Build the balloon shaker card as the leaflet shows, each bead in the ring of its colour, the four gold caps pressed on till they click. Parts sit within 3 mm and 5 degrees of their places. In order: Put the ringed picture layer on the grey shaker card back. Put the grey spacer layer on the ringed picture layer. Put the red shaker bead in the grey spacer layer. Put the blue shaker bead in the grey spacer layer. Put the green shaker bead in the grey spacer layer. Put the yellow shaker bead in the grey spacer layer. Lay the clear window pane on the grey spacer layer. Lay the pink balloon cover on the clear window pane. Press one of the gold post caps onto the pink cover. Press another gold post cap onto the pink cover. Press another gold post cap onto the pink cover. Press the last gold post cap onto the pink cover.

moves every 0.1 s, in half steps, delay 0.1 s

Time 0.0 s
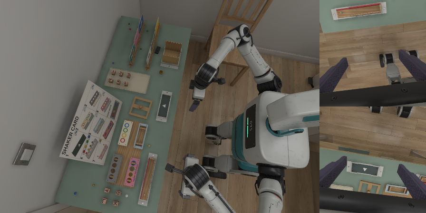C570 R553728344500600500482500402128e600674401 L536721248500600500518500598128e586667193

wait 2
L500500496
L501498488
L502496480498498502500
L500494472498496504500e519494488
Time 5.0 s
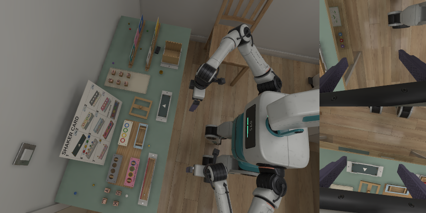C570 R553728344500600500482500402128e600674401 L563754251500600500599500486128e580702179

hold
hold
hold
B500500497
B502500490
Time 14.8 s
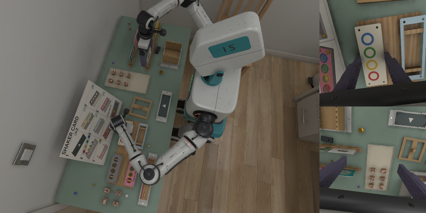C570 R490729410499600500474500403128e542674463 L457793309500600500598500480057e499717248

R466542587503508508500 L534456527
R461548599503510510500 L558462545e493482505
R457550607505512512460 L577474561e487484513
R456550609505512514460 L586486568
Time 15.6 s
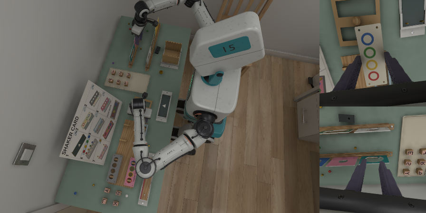C570 R474749452485599506459500409032e552689478 L484782330499600500598501480057e493712256

R456550609509516517500 L590504570
R457550607509516515500 L588508568
R456550609509516515500 L586512568
R456552609509514515500 L577520561
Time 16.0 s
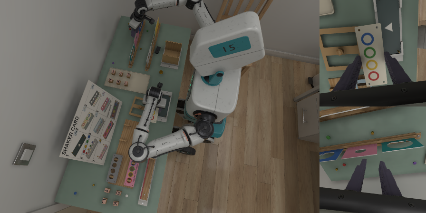C570 R465761477476596514449500414032e555696482 L504783346499600499598501480057e484714274

R459554607509514515500 L562526550e485512577
R457554605509512513500 L539530532
R459556601509512511500 L519530516
R462560589507510511500 L506518505
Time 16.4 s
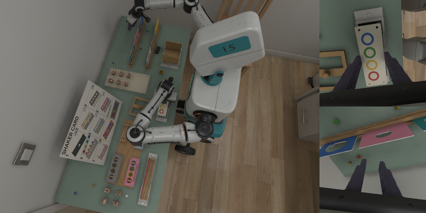C570 R456773501469592523440500420032e552703482 L518788356499600499598501480057e481716292

R467558573507508509500
R478550548 L500500500
R486538521502502504500
R493520505
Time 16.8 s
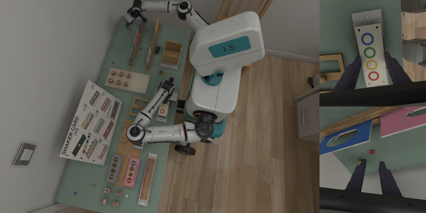C570 R451786518467590529436501423032e544712478 L519790357500600500598500480057e481718292

hold
hold
hold
hold
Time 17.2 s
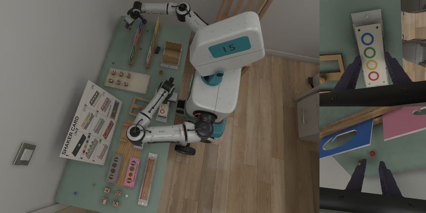C570 R450789519466589529435500424032e544713477 L519790357500600500598500480057e481718292

L500504500
L498510500
L498512502
L500510502
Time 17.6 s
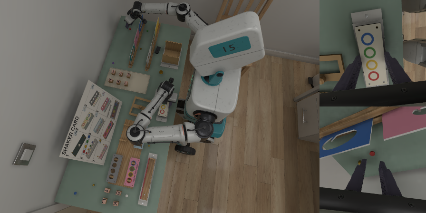C570 R450789518465589529435500424032e544713477 L518792357500600500598500480057e481719292

L502512500
L500516500
L500512500
L500506500500500500512
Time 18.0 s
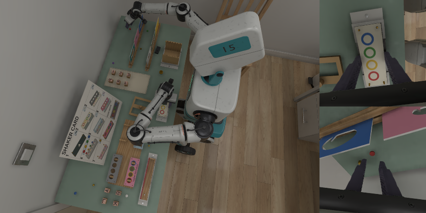C570 R450788518465589529435500424032e544713477 L519795357500600500598500480057e481721292

hold
L500502500
hold
hold
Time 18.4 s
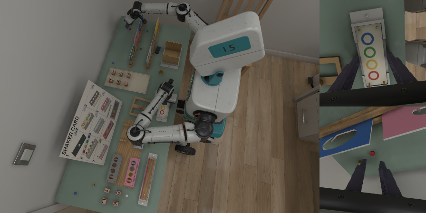C570 R450788518465589529435500424032e544713477 L519796357500600500598500480069e481721292

hold
L500486500
L498472496
L486462479
L471458459
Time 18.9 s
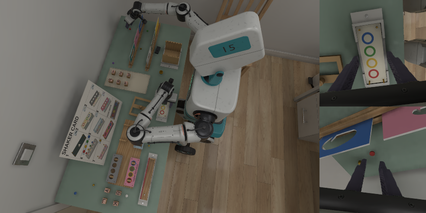C570 R450789518465589529435500424032e544713477 L519792357500600500598500480069e481719292

L451464436
L439474414500500500500
L434484404
L432490404
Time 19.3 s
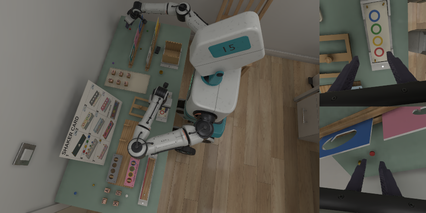C570 R450789519465589529436500424032e544713477 L508785343500600500598500480069e485714271

L430492406
L430494404
L430496404
L432498404e564494437
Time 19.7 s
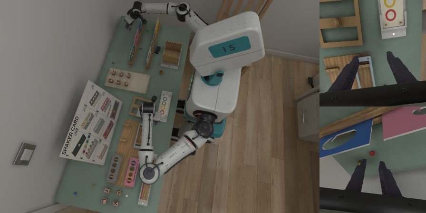C570 R450789518465589529435500424032e544713477 L493783322500600501598500480069e500713247

L432498404e557494449
L430498404e552498460
L430500404e543502470
L430500404e534500479
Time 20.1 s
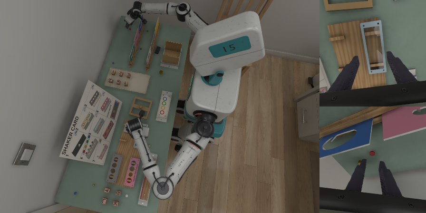C570 R450789518465589529435500424032e544713477 L477782300501600501598500480069e513713234

L430500404e523500486
L430500404e515500491
L430502404e506500497
L432504406e496500502
